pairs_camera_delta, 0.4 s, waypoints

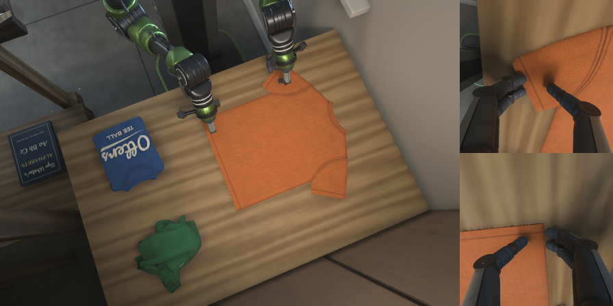R -74 -112 993, 0 19 98, -36 -92 18, 28, tips 0 -23 145, 12 22 147, -12 22 147. L 165 -275 1025, 0 19 98, 46 87 -17, 32, tips 0 25 145, 12 -24 147, -12 -24 147. Base. Camera 973, 0 -19 -98

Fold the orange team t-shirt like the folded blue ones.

R: position x=+1 y=+1 z=+7 rotation rx=-0.1 ry=+0.1 rz=+0.0 grip=+1 thumb thumb_x=+0 thumb_y=+0 thumb_z=+0 index index_x=+0 index_y=+0 index_z=+0 middle middle_x=+0 middle_y=+0 middle_z=+0 | L: position x=+1 y=+1 z=+6 grip=+1 thumb thumb_x=+0 thumb_y=+0 thumb_z=+0 index index_x=+0 index_y=+0 index_z=+0 middle middle_x=+0 middle_y=+0 middle_z=+0 | base forward=+0 left=+0 turn_left=+0.0
